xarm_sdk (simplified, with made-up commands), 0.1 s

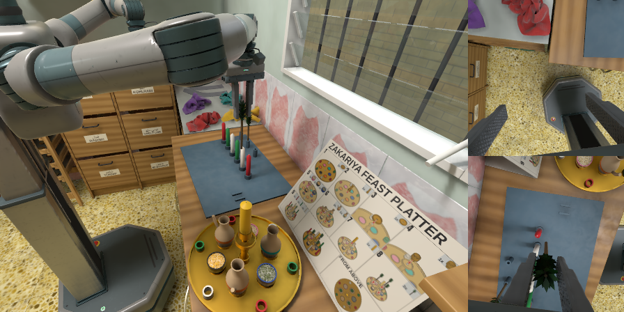R 606 -320 298, 1 0 -100, -99 16 -1, 33. L 415 196 325, 0 0 -100, 0 -100 0, 128. Base. Camera 204 -938 633, 42 70 -57, 86 -51 0
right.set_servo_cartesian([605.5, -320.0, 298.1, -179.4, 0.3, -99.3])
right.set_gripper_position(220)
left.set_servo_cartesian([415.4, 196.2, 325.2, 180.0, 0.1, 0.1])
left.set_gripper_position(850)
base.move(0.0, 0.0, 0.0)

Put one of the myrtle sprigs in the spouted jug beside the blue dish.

right.set_servo_cartesian([544.1, -364.0, 299.1, -180.0, 0.2, -99.3])
right.set_gripper_position(178)
left.set_servo_cartesian([415.3, 196.2, 325.3, 180.0, 0.1, 0.1])
base.move(0.2, 0.1, 0.0)
